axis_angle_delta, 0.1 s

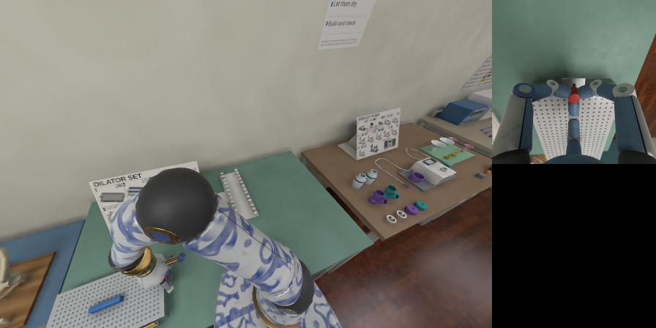R 238 343 75, -4 -4 -100, -87 49 2, 12, tips 0 -14 131, 12 7 131, -13 7 131. Base. Camera 17 123 769, 67 -25 -70, -34 -94 0

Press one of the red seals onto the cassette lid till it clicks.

position: 0.0 0.0 -0.6; gripper: 0.0; thumb: 0.0 1.5 -1.1; index: -1.9 -1.0 -1.4; middle: 2.0 -1.3 -2.0
